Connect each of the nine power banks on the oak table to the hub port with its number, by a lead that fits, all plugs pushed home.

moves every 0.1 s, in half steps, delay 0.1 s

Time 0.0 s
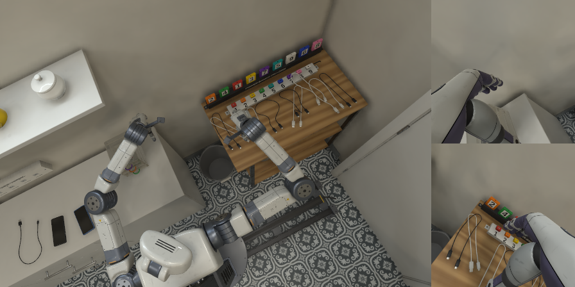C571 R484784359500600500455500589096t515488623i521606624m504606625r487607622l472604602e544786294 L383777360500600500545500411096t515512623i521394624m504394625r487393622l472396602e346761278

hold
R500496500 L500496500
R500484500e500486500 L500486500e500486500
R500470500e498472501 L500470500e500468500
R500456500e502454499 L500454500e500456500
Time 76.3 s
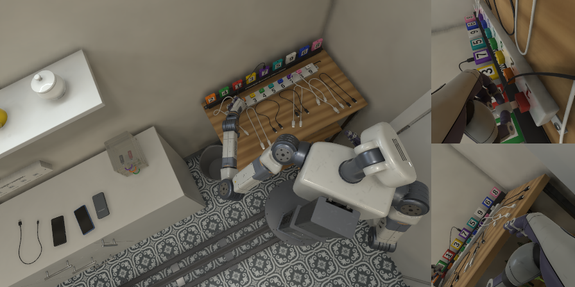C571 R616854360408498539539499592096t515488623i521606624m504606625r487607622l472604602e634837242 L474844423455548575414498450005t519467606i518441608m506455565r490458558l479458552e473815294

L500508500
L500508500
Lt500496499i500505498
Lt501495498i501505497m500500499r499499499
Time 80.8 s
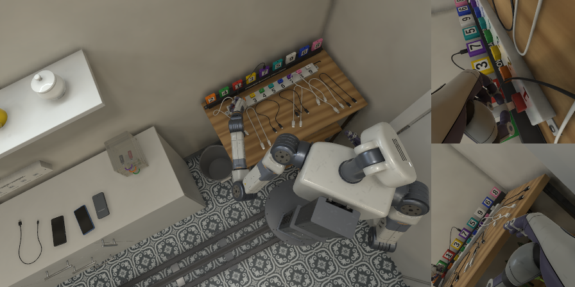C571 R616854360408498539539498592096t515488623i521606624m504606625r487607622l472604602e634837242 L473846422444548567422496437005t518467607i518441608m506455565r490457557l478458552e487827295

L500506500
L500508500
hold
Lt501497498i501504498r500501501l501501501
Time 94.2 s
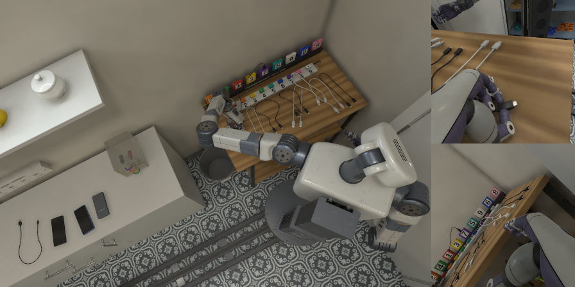C571 R617854360408498539539498592096t515488623i521606624m504606625r487607622l472604602e634837242 L475861385484590459407500537002t519466604i519441605m507457569r490460561l479460555e450778350

L504466502504500502500m500500497l500499498
L520440515516496500500m500500497r500499497l500499498
L539424532533492499500t499498499i500503499m500500497l500499498e493534431
L560426549547490498500m500499498e498546432
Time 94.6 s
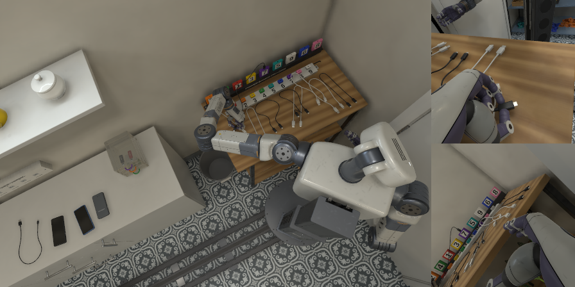C571 R616854360408498539539499592096t515488623i521606624m504606625r487607622l472604602e634837242 L477854387484593466407497536001t518465605i519441607m507457565r490459558l479459553e449777346

L579444562553492495500r499498499
L592464572555498491500t500497499i500504498m500499500
L601476580555502486500t500498500i500503499m500499500
L603484579554500484500t501497499i501504498e510524510
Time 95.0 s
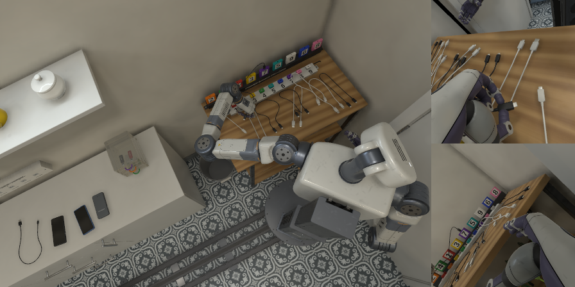C571 R616854360408498539539498592096t515488623i521606624m504606625r487607622l472604602e634837242 L493843401489599500405489530002t518465605i518441607m507456564r490458557l478459552e449785337

L604486580553496483500t501496498m500499499r500499499l500500499e510524512
L603486579551488484500t501495498i501505498e511522517
L604488580551480487500t501494497i501506497e512522521
L603490579548470492500e512512534
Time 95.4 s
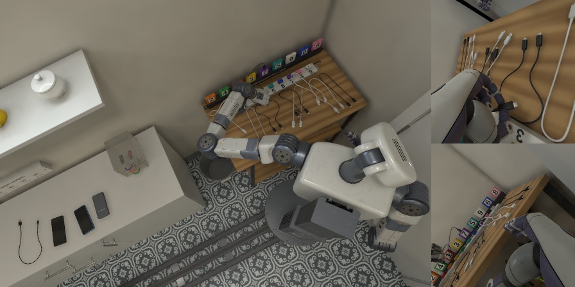C571 R616854360408498539539498592096t515488623i521606624m504606625r487607622l472604602e634837242 L511841416497595530403489523002t518465605i519441607m507455563r490457556l478459551e451789340

L602490577545462495500e516510549
L601490573542460497500t500493497i501507496e531532557
L595490569538458500500e557580551
L590492566537458504500e592624543
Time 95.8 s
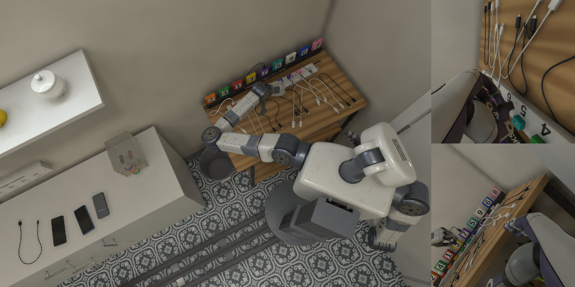C571 R616854360408498539539499592096t515488623i521606624m504606625r487607622l472604602e634837242 L533837434488580558401489494002t518465605i518441607m507455563r490457556l478459551e455793349

L591494570539454507500e631650540
L599494577543452509500e665648538
L587504581546454509500
L563522583549458509500
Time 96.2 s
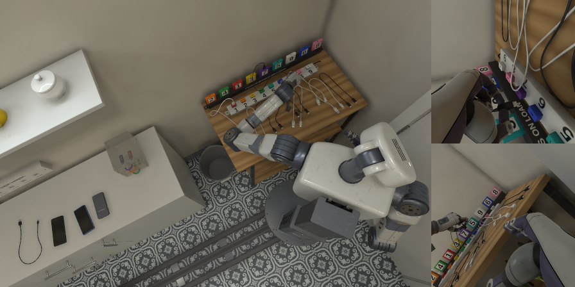C571 R616854360408498539539499592096t515488623i521606624m504606625r487607622l472604602e634837242 L550835449465562570408492461002t518465605i518441607m507455563r490457556l478459551e478819357

L527540571544468510500
L500546554538478508500
L491536533525488505500
L493524513
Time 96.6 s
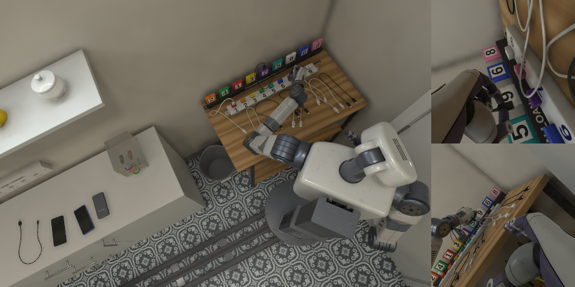C571 R616854360408498539539499592096t515488623i521606624m504606625r487607622l472604602e634837242 L554840462448540575418502442002t518465605i518441607m507455563r490457556l478459551e501833356

Lt501494498i501506497
Lt501497499i501504498
Lt501498500i501503499m500501501r500501500l501500501
Lr500501501
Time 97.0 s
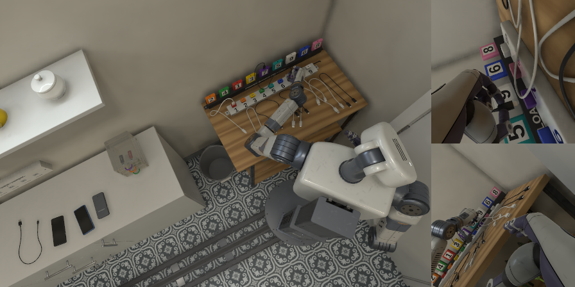C571 R616854360408498539539499592096t515488623i521606624m504606625r487607622l472604602e634837242 L554842463447538576419503441002t518465605i518441607m507455563r490457556l478459551e503834354

hold
Lm500500501r500500501l500500501
hold
L498504501500504500500
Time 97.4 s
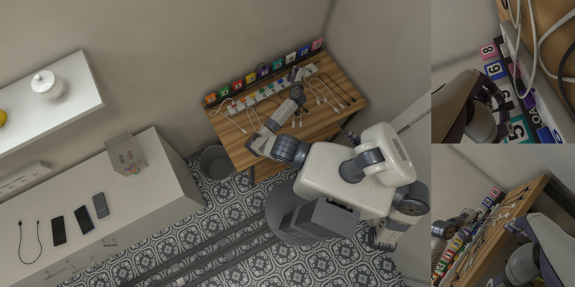C571 R616854360408498539539499592096t515488623i521606624m504606625r487607622l472604602e634837242 L553842463447538576419503441002t518466606i519441608m507456564r490457557l478459552e503834354

L497508503497512497500
L498512501499512496500
L507512499499508496500
L516510497
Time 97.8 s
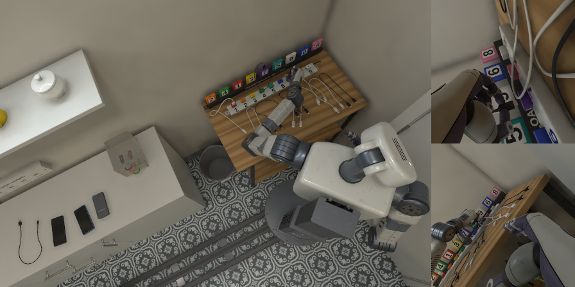C571 R616854360408498539539498592096t515488623i521606624m504606625r487607622l472604602e634837242 L553843463452539579416504446002t518466606i519441608m507455565r490457558l478459552e500833354

L519504498
L507500499
L490498500
L481496502
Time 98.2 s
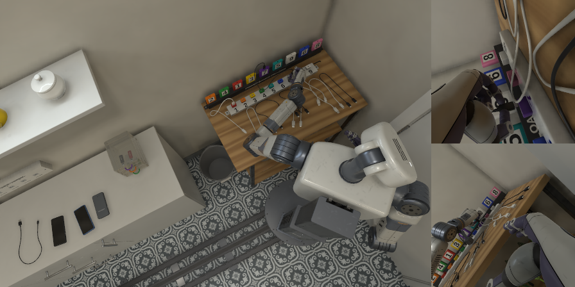C571 R617854360408498539539499592096t515488623i521606624m504606625r487607622l472604602e634837242 L556844463453539579415504447002t518466606i519441608m507455565r490457558l478459552e501834354

hold
hold
hold
hold
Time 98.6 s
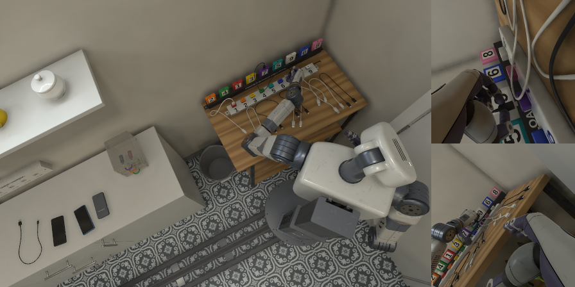C571 R616854360408498539539499592096t515488623i521606624m504606625r487607622l472604602e634837242 L554844463453539579415504447002t518466606i519441608m507455565r490457558l478459552e499833354

hold
hold
L500500500497506500500
L500502500494510499500
L497500500494512499500
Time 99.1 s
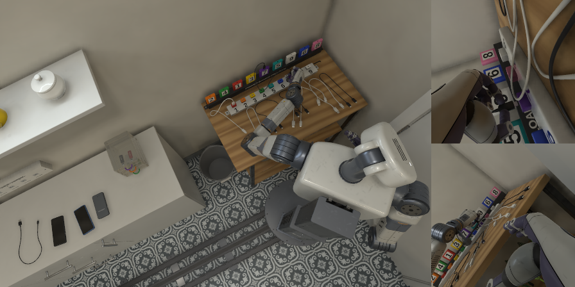C571 R616854360408498539539499592096t515488623i521606624m504606625r487607622l472604602e634837242 L554844463454540579414504449002t518466606i519441608m507455565r490457558l478459552e499832354

L497500500496512498500
L499500498497510500500
hold
hold
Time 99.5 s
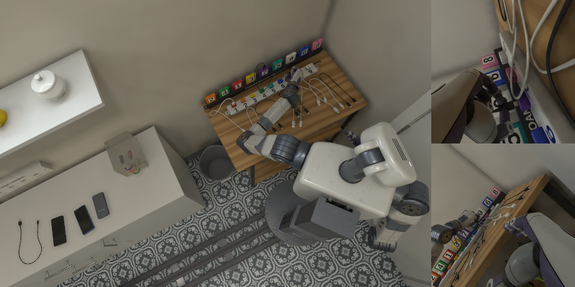C571 R616854360408498539539498592096t515488623i521606624m504606625r487607622l472604602e634837242 L554844463460543581411503455002t518466606i519441608m507455565r490457558l478459552e493829356

hold
hold
L501502502499494498500t500496498m500500501
L501502502496492498500
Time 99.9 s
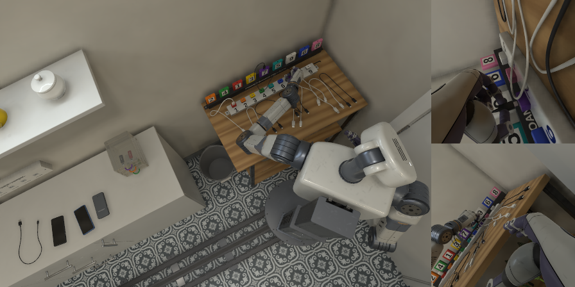C571 R616854360408498539539499592096t515488623i521606624m504606625r487607622l472604602e634837242 L554844463460543581411503455002t518466606i519441608m507455565r490457558l478459552e493829356

L503504500
L501506502
L500508500500498500500
L500506500
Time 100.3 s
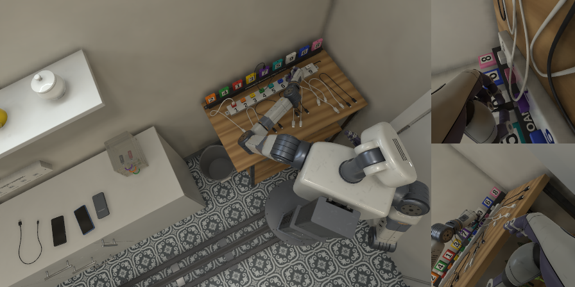C571 R616854360408498539539499592096t515488623i521606624m504606625r487607622l472604602e634837242 L554845463458544579412503452002t518465606i519441608m507455565r490457558l478459552e495830357

L500506500
hold
Li500504498m500500499
Lt501496498i500505497r500500499l501500499
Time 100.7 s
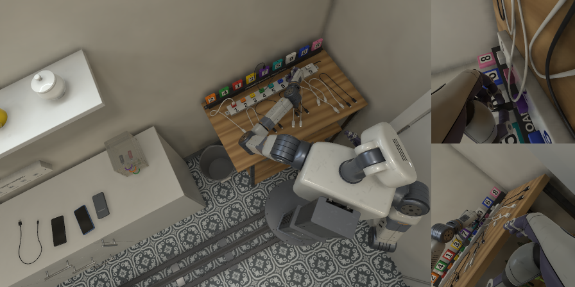C571 R616854360408498539539498592096t515488623i521606624m504606625r487607622l472604602e634837242 L554845463457544579413503451002t518465606i519441608m507455565r490457558l478459552e496830356

Lt501495498i501506497m500500498
Lt502491496i502509495m500500499
Lt502486493i503513492
L498504501t502484491i503515490
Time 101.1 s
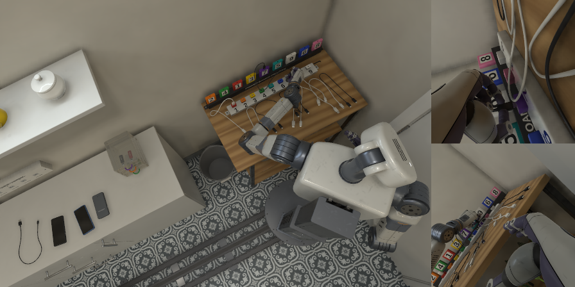C571 R616854360408498539539498592096t515488623i521606624m504606625r487607622l472604602e634837242 L554845463457544579413503451002t518465605i519441608m507455564r490457557l479459551e496830356

L497508500i503516490m500500499
L497512500l500499500
L499516498t503485492r500499499
L497518497
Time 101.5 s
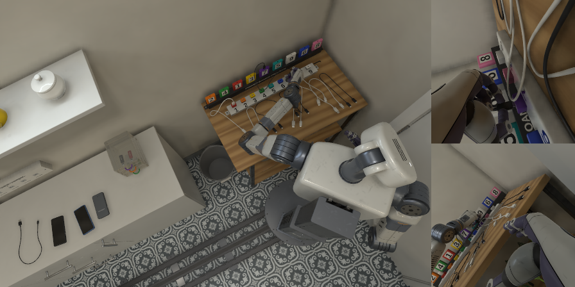C571 R616854360408498539539498592096t515488623i521606624m504606625r487607622l472604602e634837242 L554846463457544579413503451000t517464605i519441608m507455563r490457557l478458551e496830356

L496520498
L496522498
L496524498
L496524498
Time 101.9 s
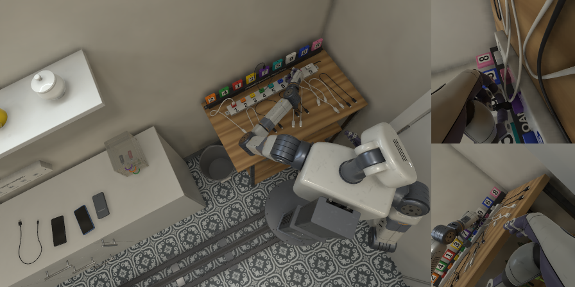C571 R617854360408498539539498592096t515488623i521606624m504606625r487607622l472604602e634837242 L553847463457544579413503451000t516463605i519441608m507455563r490457556l478458551e496831355

hold
hold
hold
L497514500t505488495i502515491
L497510500t502495498i501507497
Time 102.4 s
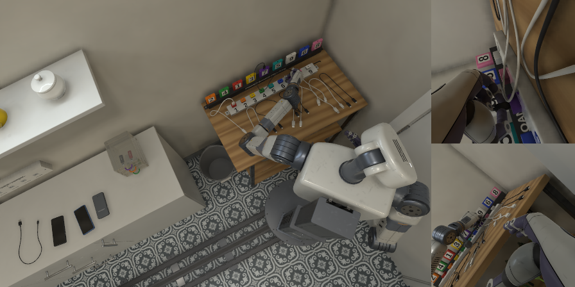C571 R616854360408498539539498592096t515488623i521606624m504606625r487607622l472604602e634837242 L553848463458544579413504451000t515463604i519441608m507455563r490457556l478458551e496831355

L498506501t500501500i500499500
L498500501t500503500i500497500
Lt500505502i500495500
L500494500500500500500t500504500
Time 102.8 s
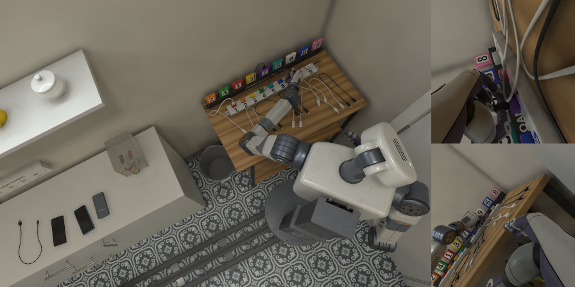C571 R616854360408498539539498592096t515488623i521606624m504606625r487607622l472604602e634837242 L553848463457545579413503451003t515465604i519439608m507455563r490457556l478458551e496831355

L509484485492498494500
L516472466481496487500t501502500i499499500m500501505r500502503l501502502
L516462443469494478500t502502501m500502507r500501503l500501503
L502462429463490473500i499500499m500501509r500502506l501502505
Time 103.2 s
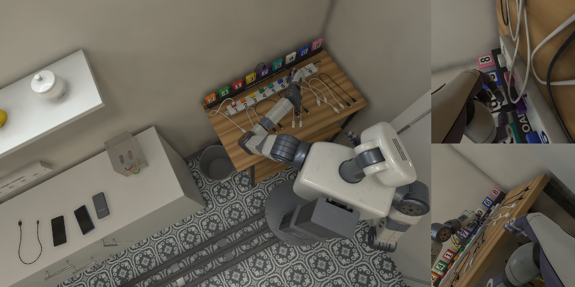C571 R616854360408498539539499592096t515488623i521606624m504606625r487607622l472604602e634837242 L555845459459553574414504449008t516469605i519436608m507456565r490458558l479459552e495830356

L467472418462486472500t501501501r500501503l500501503
L430486415461482475500m499499504
L408496415463478476500r500500502l500500502
L402498418464478478500
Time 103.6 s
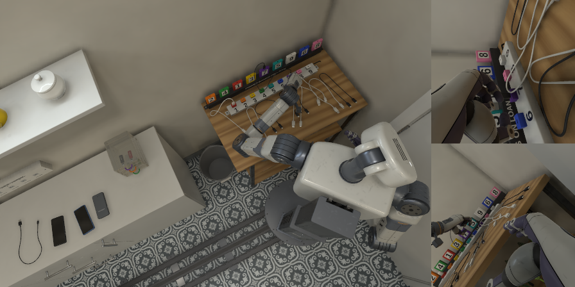C571 R617854360408498539539499592096t515488623i521606624m504606625r487607622l472604602e634837242 L547841442464576554420505440009t517470606i518436608m506457573r490459561l478460556e488828352

L401498420467478478500m500500501
L397498419467480475500r500500502l500500502
L397500419469484474500e437464404
L396500417470490473500e448464392
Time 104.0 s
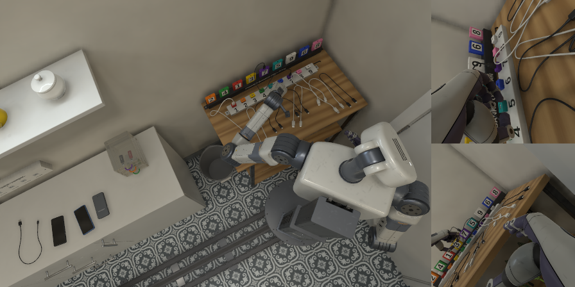C571 R617854360408498539539499592096t515488623i521606624m504606625r487607622l472604602e634837242 L529841425472591530429502429009t517470606i518435608m506457574r490459564l478460558e474822339

L397500419470494470500r500501501e460464388
L395500418472498469500l501501501e471462389
L396502420472502469500r500501501e482464399
L396504420471506467500e490466412
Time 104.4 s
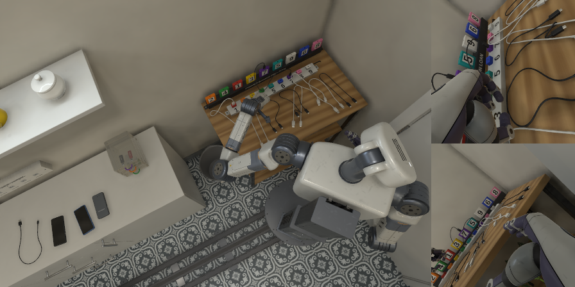C571 R616854360408498539539499592096t515488623i521606624m504606625r487607622l472604602e634837242 L509841409491599511432502427009t517470606i518435608m506457574r490460565l479461560e466815317

L399508420469506466500e495470434
L402518425467506465500e495476455
L418540438464502465500
L436560454461500465500
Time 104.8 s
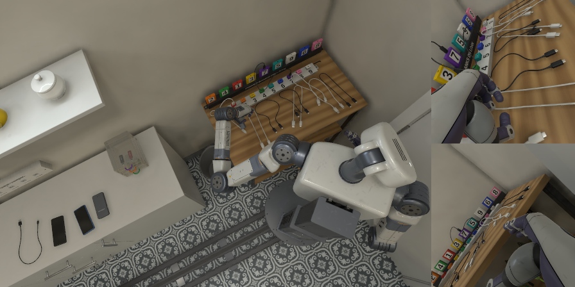C571 R616854360408498539539498592096t515488623i521606624m504606625r487607622l472604602e634837242 L490843393514599491430504429009t517470606i518435608m506457574r490460566l479461560e464809302

L463566476464498472500
L482558491472498482500
L496536501485498491500
L500516500
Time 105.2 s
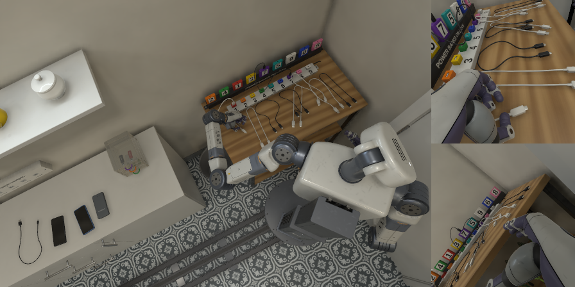C571 R616854360408498539539499592096t515488623i521606624m504606625r487607622l472604602e634837242 L484855387532590471431501428009t517470606i518435608m506457574r490460566l479461560e463809306

hold
hold
hold
L511512488
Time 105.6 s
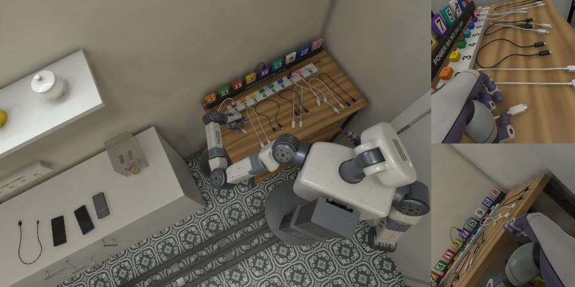C571 R616854360408498539539498592096t515488623i521606624m504606625r487607622l472604602e634837242 L484855387532590470431500427009t517470606i518435608m506457574r490460566l479461560e463810307

L519522476
L518530478
L507530489
L502522499
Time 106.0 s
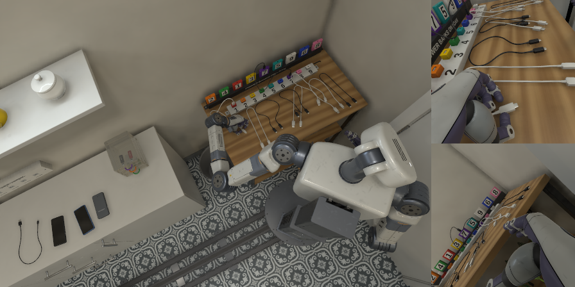C571 R616854360408498539539498592096t515488623i521606624m504606625r487607622l472604602e634837242 L487860384532590470431500427009t517470606i518435608m506457574r490460566l479461560e465811303

L500510500
Lt500501501
Li499500501
hold
Lt500496501i500504501
hold
Li500504501
